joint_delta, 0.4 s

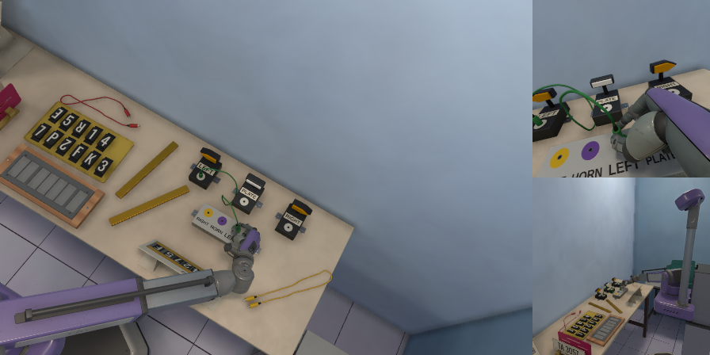R joints 44 69 181 66 -58 -34, 665 -327 68, 33 69 -64, 91 -42 1, 0, tips 15 38 121, 16 62 122, 7 32 70, -7 28 64, -17 31 57. Torso joints 704. Camera 186 -455 1504, 43 8 -90, 48 -86 15

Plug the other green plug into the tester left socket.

R500498501500501498501t501515494i503484496m500500500r500500499l501500501
